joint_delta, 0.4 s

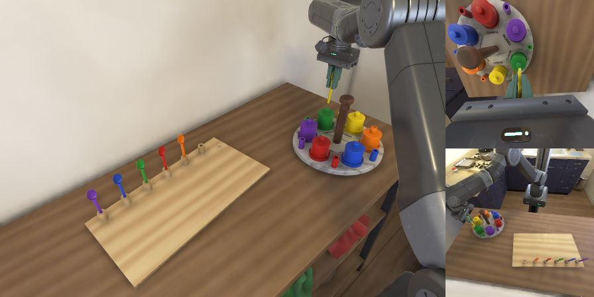R joints 29 61 35 0 84 52, 645 -399 177, 0 1 -100, 99 16 0, 7. Torso joints 503. Base. Camera 99 313 631, 68 -36 -64, -52 -85 -7

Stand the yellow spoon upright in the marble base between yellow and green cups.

R544551463498487463493 B500500500
